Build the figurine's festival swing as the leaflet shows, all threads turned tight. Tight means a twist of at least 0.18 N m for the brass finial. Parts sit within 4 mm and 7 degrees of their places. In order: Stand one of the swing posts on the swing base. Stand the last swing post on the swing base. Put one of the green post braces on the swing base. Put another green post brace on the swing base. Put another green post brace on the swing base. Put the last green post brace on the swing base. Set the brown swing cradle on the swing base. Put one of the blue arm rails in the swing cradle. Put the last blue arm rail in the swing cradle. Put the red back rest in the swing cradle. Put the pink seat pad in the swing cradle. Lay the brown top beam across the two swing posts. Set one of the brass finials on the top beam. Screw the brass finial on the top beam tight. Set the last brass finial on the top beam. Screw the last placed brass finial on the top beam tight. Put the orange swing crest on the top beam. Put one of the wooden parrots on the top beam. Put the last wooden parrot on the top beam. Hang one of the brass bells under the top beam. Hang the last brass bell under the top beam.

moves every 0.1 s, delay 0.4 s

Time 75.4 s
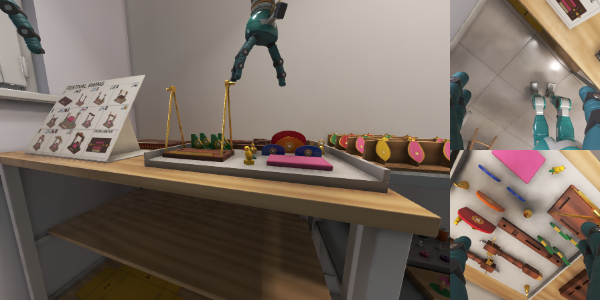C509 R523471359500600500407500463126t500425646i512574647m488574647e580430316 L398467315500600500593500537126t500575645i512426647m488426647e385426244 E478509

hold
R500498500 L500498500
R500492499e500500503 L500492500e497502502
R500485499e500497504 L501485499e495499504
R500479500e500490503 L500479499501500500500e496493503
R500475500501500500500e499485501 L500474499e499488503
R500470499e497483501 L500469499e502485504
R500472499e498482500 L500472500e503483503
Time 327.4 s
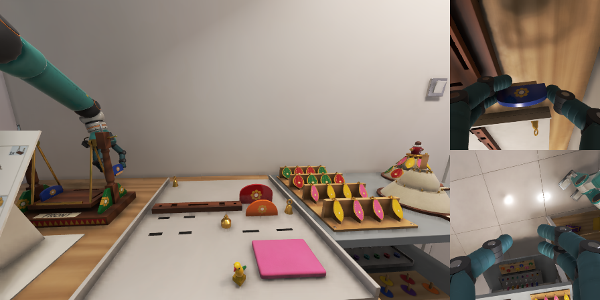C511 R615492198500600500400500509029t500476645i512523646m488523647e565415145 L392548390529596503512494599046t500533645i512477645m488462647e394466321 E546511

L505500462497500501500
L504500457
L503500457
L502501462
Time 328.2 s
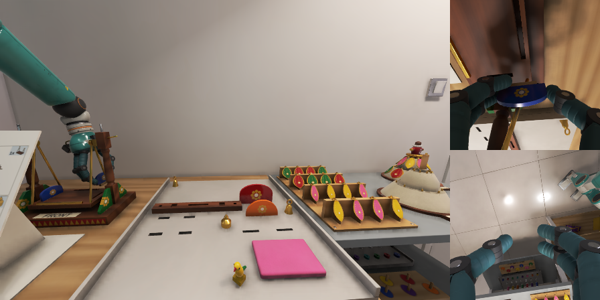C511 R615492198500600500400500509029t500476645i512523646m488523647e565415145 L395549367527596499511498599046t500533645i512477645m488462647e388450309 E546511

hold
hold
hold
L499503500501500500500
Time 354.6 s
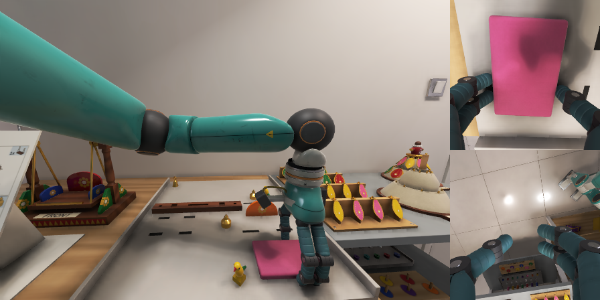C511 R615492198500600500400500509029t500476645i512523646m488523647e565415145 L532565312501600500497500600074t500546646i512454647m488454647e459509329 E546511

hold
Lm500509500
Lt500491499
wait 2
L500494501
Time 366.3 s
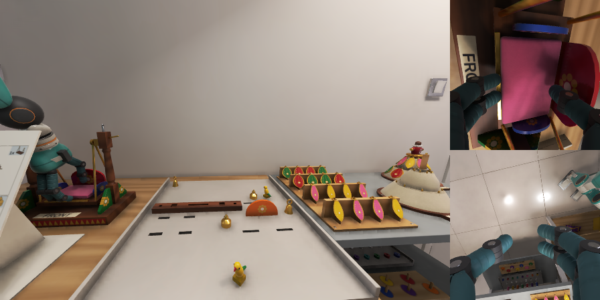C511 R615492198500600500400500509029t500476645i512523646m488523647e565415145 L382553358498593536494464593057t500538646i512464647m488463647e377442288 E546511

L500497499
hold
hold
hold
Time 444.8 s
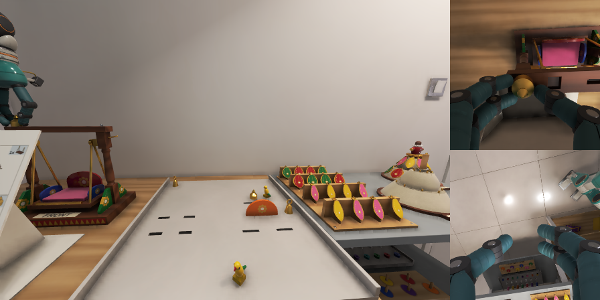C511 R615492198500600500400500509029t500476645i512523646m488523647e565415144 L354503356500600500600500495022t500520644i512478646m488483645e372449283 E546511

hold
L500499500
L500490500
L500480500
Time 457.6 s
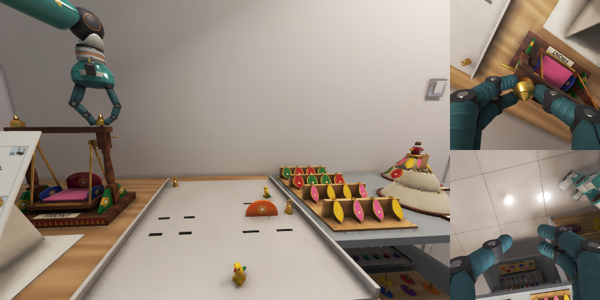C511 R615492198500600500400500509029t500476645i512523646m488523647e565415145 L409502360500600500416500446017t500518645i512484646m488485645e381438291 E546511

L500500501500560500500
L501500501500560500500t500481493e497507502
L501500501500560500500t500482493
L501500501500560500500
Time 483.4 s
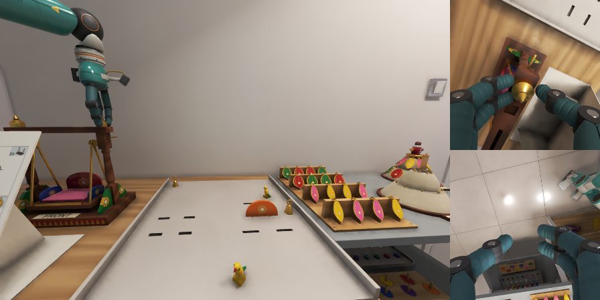C511 R615492198500600500400500509029t500476645i512523646m488523647e565415144 L410503359500600500542500409026t500522645i512479646m488479646e376451293 E546511

L501497500500455501500
L501498501500444500500e501497500
L501499501500442500500
L500500501500441500500
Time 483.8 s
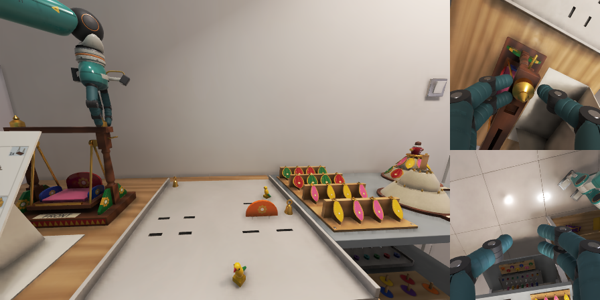C511 R615492198500600500400500509029t500476645i512523646m488523647e565415144 L410503359500600500548500412029t500524645i512477646m488477646e376450293 E546511

L500500501500441500500e501497499
L500499501500441500500
L499500501500441500500
L499500501500441500500e501497499
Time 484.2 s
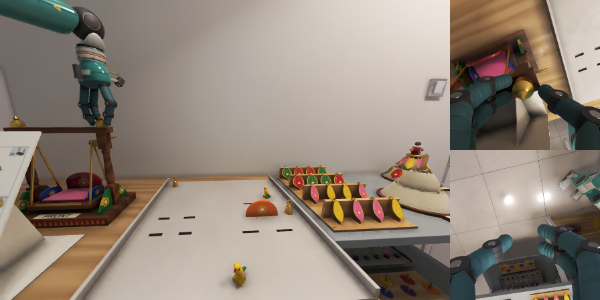C511 R615492198500600500400500509029t500476645i512523646m488523647e565415144 L410502360500600500597500474030t500524645i512477646m488477646e376449293 E546511

L499500501500442500500
L499500500500442501500
L499500500500441501500
L499500500500441500500e501497499
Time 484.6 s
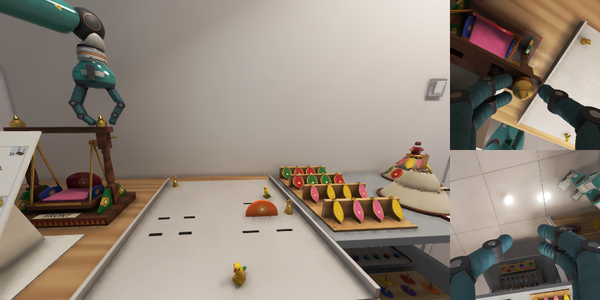C511 R615492198500600500400500509029t500476645i512523646m488523647e565415144 L410502360500600500582500557030t500524645i512477646m488477646e377447293 E546511

L499500500500441500500
L499500500500441500500
L499500500500441500500e501496498
L499500499500441500500
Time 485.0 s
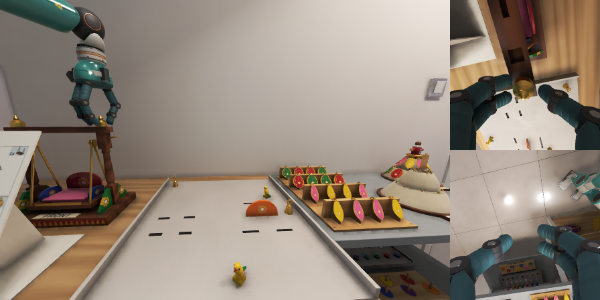C511 R615492198500600500400500509029t500476645i512523646m488523647e565415144 L409502360500600500511500599030t500524645i512477646m488477646e378445292 E546511

L500500499500442500500t500497500i500504500m500504500
L500501499500442500500t500496500e502495498
L500502499500445500500t500496500i500505500m500505500
L500502500500465500500t500496500i500505500m500505500
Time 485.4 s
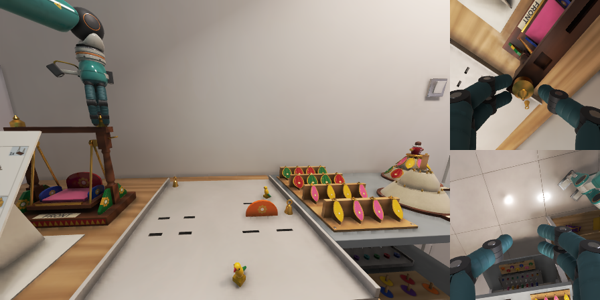C511 R615492198500600500400500509029t500476645i512523646m488523647e565415144 L409502360500600500431500572030t500524645i512477646m488477646e379443292 E546511

L500501500500491500500t500496500m500504500
L500501500500522500500t500498499i500502499m500502499
L500501501500546500500t500490496i500507497m500507497
L500501501500557500500t500483493i500513495m500513495e496508503
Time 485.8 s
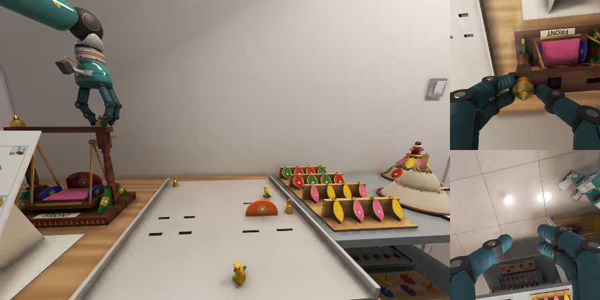C511 R615492198500600500400500509029t500476645i512523646m488523647e565415144 L409502360500600500400500501022t500521645i512481646m488481646e379441291 E546511

L500500501500560500500t500481491i500515494m500514494
L501500501500560500500t500481492i500515495m500515495
L501500500500559500500
L501500500500559500500i500515494e498507501
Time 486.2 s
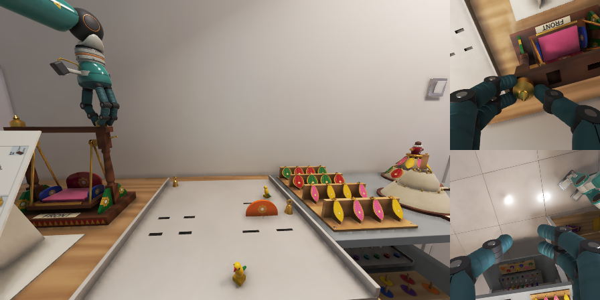C511 R615492198500600500400500509029t500476645i512523646m488523647e565415144 L409503360500600500408500540018t500518645i512483646m488483646e379441291 E546511

L501500500500560500500
L501500500500560500500
L501500500500559500500e497505501
L501500500500559500500
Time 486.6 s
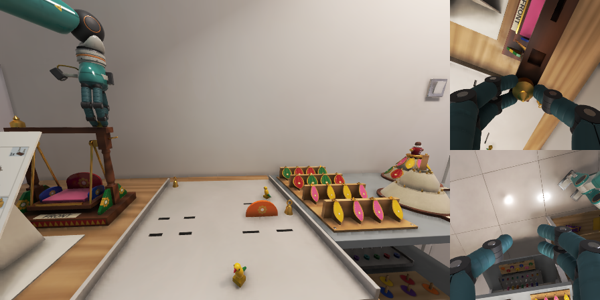C511 R615492198500600500400500509029t500476645i512523646m488523647e565415145 L409503360500600500472500596016t500517644i512484646m488484646e378443292 E546511

L501500500500560500500
L501500499500560500500e498505500
L501500499500560499500
L500500499500559499500
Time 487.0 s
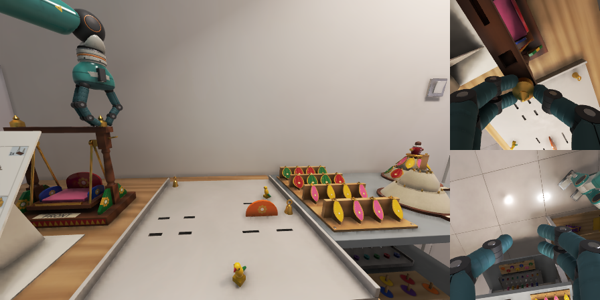C511 R614492198500600500400500509029t500476645i512523646m488523647e565415144 L410503360500600500555500583016t500517644i512484646m488484646e378446293 E546511

L500500499500559500500e498505499
L500500499500560500500
L500500499500560500500
L499500499500559499500e498505500
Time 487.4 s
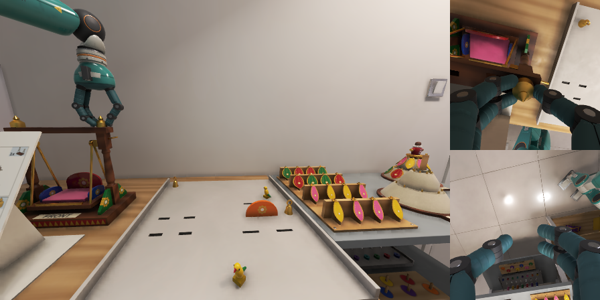C511 R615492198500600500400500509029t500476645i512523646m488523647e565415145 L410503360500600500599500511016t500517644i512484646m488484646e377448293 E546511

L499500499500555499500
L500500500500535500500
L500500500500514500500
hold
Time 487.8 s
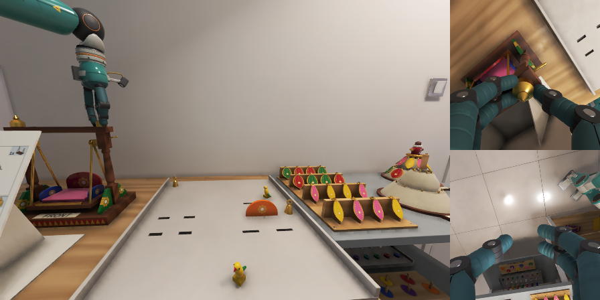C511 R615492198500600500400500509029t500476645i512523646m488523647e565415144 L410503359500600500572500431016t500517644i512484646m488484646e376449293 E546511

hold
Lt500478490i500518493m500517493
Lt500472485i500522490m500522490
L500500500500501500500i500523490
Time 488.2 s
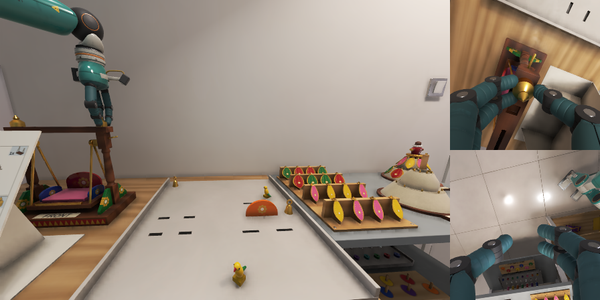C511 R615492198500600500400500509029t500476645i512523646m488523647e565415144 L410503359500600500537500407016t500517644i512484646m488484646e376450293 E546511

L500500500500507500500t500471484m500523489
L500500500500514500500t500472485
L500500500500517500500
L500499500500517500500
L500499500500517500500
L500500500500516500500
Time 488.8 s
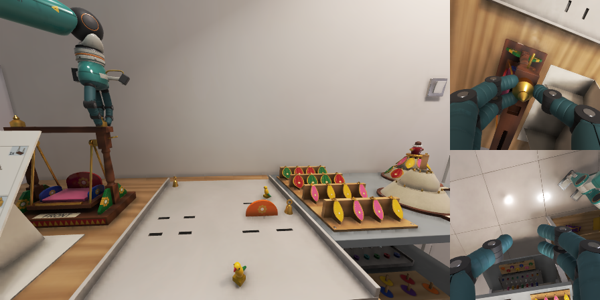C511 R615492198500600500400500509029t500476645i512523646m488523647e565415144 L410503359500600500531500405015t500517644i512484646m488484646e376450292 E546511

L500500500500510500500
hold
hold
Lt500478490i500518493m500517493
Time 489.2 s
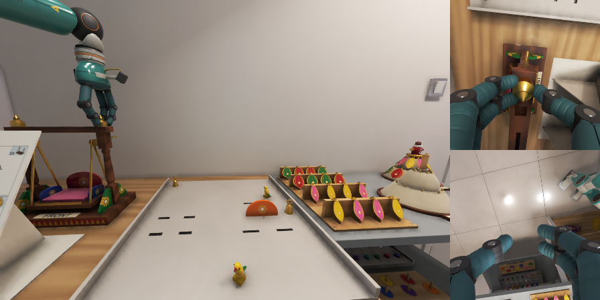C511 R615492198500600500400500509029t500476645i512523646m488523647e565415144 L409503359500600500508500400015t500517644i512484646m488485646e376450292 E546511

Lt500492497i500506498m500506498
L500499500t500501500i500499500m500499500
Lt500502500i500498500m500498500
Lt500503500i500497500m500497500
Lt500503500i500497500m500496500
Lt500506500i500494500m500493500
hold
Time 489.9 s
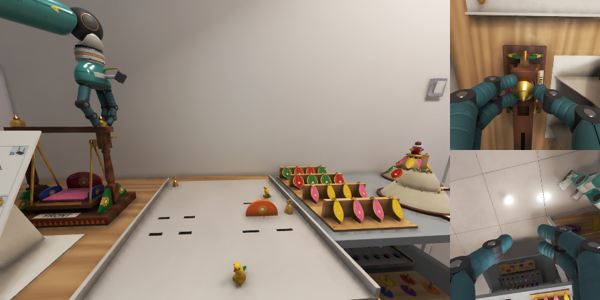C511 R615492198500600500400500509029t500476645i512523646m488523647e565415144 L409503359500600500502500400018t500518645i512483646m488484646e376450292 E546511

hold
hold
hold
hold
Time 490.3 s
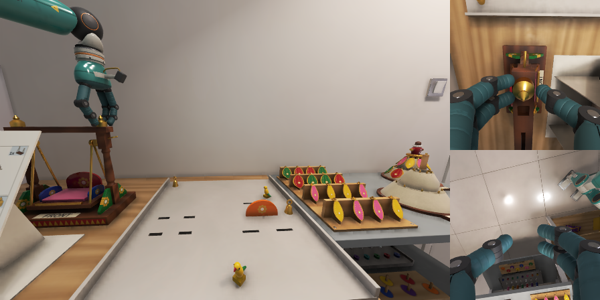C511 R615492198500600500400500509029t500476645i512523646m488523647e565415144 L409502359500600500502500400026t500522645i512479646m488479646e376450292 E546511

L500499500
L500491500
L500481500e500502503
L500472499e502502505
L503469499t500497500i500504500m500503500e504500507
L515479498m500504500
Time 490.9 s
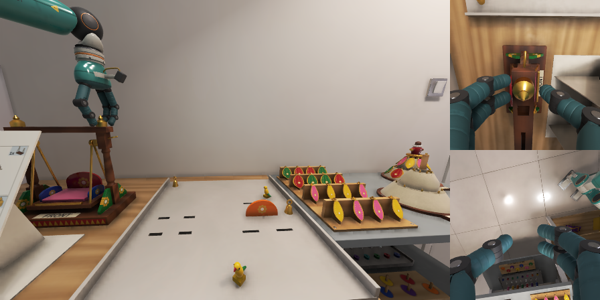C511 R615492198500600500400500509029t500476645i512523646m488523647e565415144 L409502359500600500502500400034t500526645i512475646m488475646e376450292 E546511

L529492497t500496500i500504500
L541509496t500496500i500504500m500504500
L547521495m500504500
L549527494499499500500m500502500
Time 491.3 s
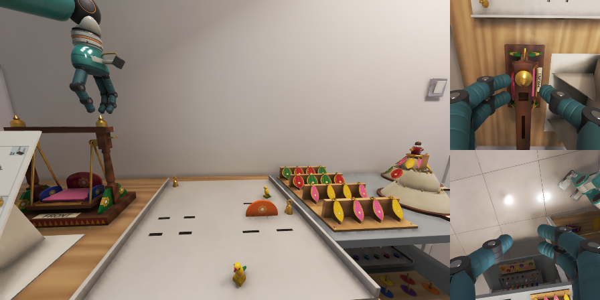C511 R615492198500600500400500509029t500476645i512523646m488523647e566415145 L410492359500600500502500400033t500525645i512476646m488476646e376451294 E546511

L549527494t500490497i500509498m500508498
L549526494t500498500i500502500m500501500
L549527494t500492497i500507498m500507498
L549527495t500504502i500496501m500497501
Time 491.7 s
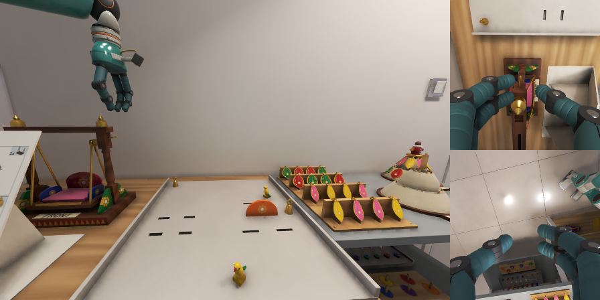C511 R615492198500600500400500509029t500476645i512523646m488523647e565415144 L426494357500600501502501400023t500521645i512481646m488481646e380450300 E546511

L548527495
L548526495
L549526494500499499500m500498501
L549527494
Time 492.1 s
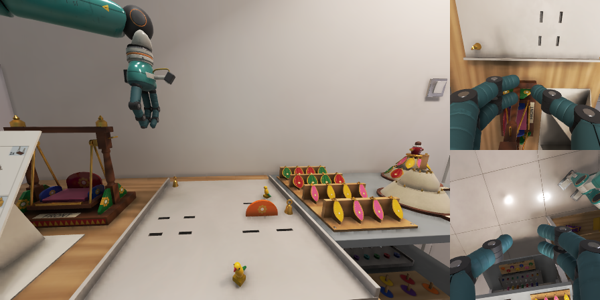C511 R615492198500600500400500509029t500476645i512523646m488523647e565415144 L447505355500600500503500400013t500515644i512486646m488485645e388450309 E546511

L549527494e537508524
L548526495e541508522
L549525495501499500500
L549527494
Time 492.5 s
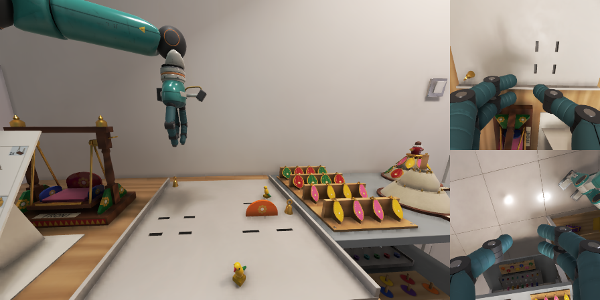C511 R615492198500600500400500509029t500476645i512523646m488523647e565415144 L468517353500600500503500400019t500519645i512482646m488482646e400453321 E546511

L549527495
L548527495
L548526494
L546525494
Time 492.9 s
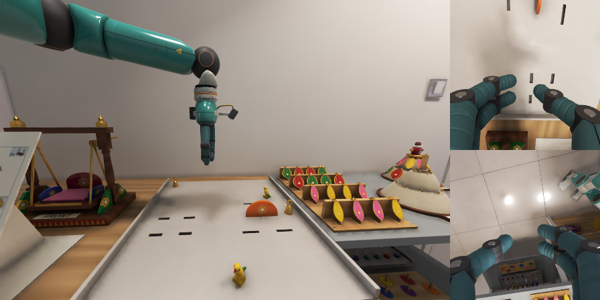C511 R615492198500600500400500509029t500476645i512523646m488523647e565415144 L489529350500600500504500400020t500519645i512482646m488482647e417458331 E546511

L542523495
L531517497e532510500
L520511498e521505499
L510505499500499499500
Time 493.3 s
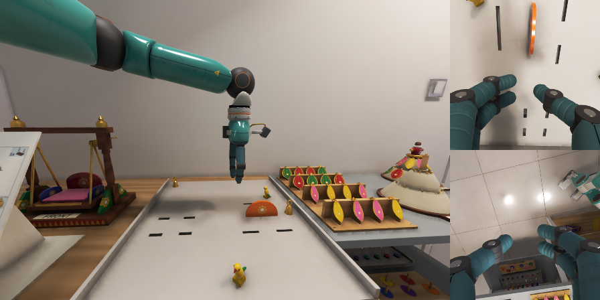C511 R615492198500600500400500509029t500476645i512523646m488523647e565415144 L510540348500600500504500400020t500519645i512482646m488482647e437466336 E546511

hold
hold
hold
L500509501
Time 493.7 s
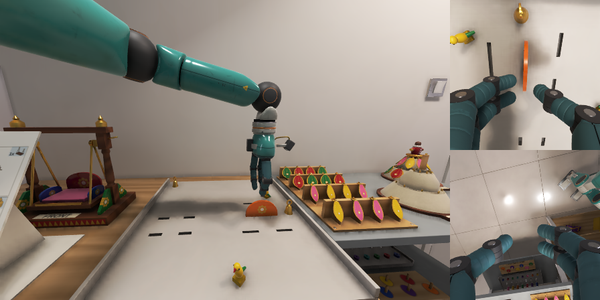C511 R615492198500600500400500509029t500476645i512523646m488523647e565415144 L524548346500600500504500400020t500519645i512482646m488482647e452471337 E546511

L500519501
L500525500
L500524500501500500500
L499519500
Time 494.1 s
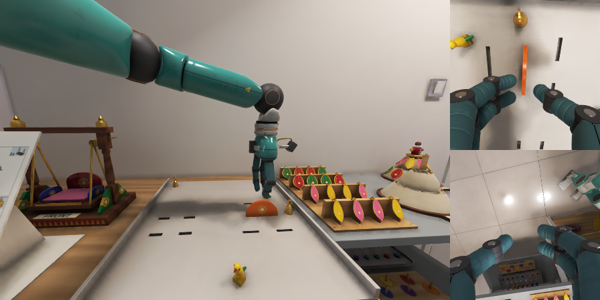C511 R615492198500600500400500508029t500476645i512523646m488523647e565415144 L525548346500600499505499400020t500519645i512482646m488482647e452471336 E546511

L500512499
L500506500
hold
hold
